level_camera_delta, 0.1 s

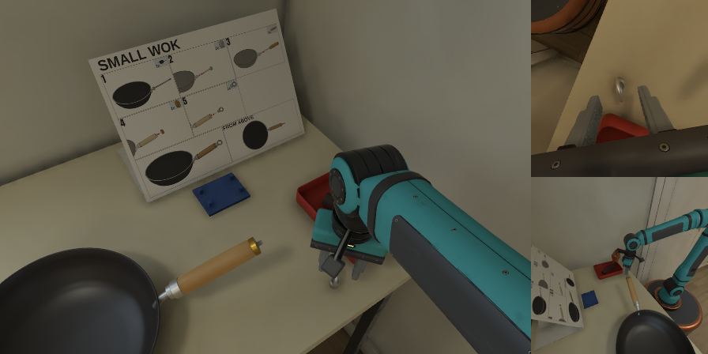R 143 594 337, 0 100 0, -96 0 27, 46. Camera 657, 2 74 67, 100 -3 0

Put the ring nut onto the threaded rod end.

R500509500500503500500
